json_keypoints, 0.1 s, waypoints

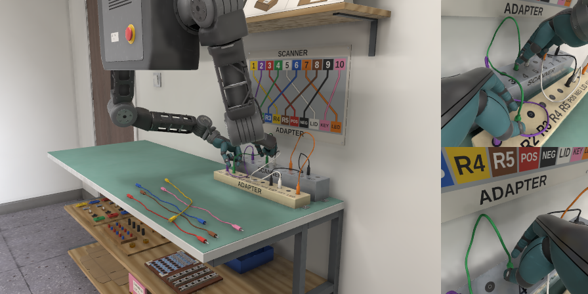R 532 61 115, 43 37 -82, 64 -77 -1, 11, tips 15 28 124, 15 65 125, 6 44 73, -10 40 65. L 437 156 72, -27 -59 -76, -91 41 1, 11, tips 15 -28 125, 15 -65 125, 7 -44 72, -10 -40 65. Base. Camera -510 -971 444, 60 77 -20, 79 -61 0
{"right": {"points": [480.7, 17.0, 213.9, 522.4, 73.4, 115.3, 542.5, 49.4, 115.0], "thumb": [14.9, 28.3, 124.4], "index": [15.2, 65.4, 125.3], "middle": [6.4, 43.8, 73.1], "ring": [-9.9, 40.0, 65.0]}, "left": {"points": [469.1, 226.4, 164.1, 422.5, 162.5, 72.5, 451.1, 149.6, 72.3], "thumb": [14.8, -28.1, 124.5], "index": [15.2, -65.4, 125.2], "middle": [6.7, -43.7, 72.0], "ring": [-10.3, -40.3, 65.4]}, "base": [0.0, 0.0, 0.000]}

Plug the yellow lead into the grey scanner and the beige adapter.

{"right": {"points": [450.2, 28.1, 253.8, 492.2, 84.5, 155.2, 513.1, 59.5, 155.2], "thumb": [14.6, 27.0, 124.4], "index": [14.9, 66.6, 125.5], "middle": [6.3, 43.4, 74.2], "ring": [-10.0, 40.0, 66.2]}, "left": {"points": [466.2, 253.9, 194.4, 418.6, 190.8, 102.6, 448.0, 177.5, 102.2], "thumb": [14.6, -26.8, 124.7], "index": [14.9, -66.5, 125.3], "middle": [6.2, -43.5, 74.7], "ring": [-10.3, -40.4, 65.8]}, "base": [-0.1, 0.0, 0.000]}
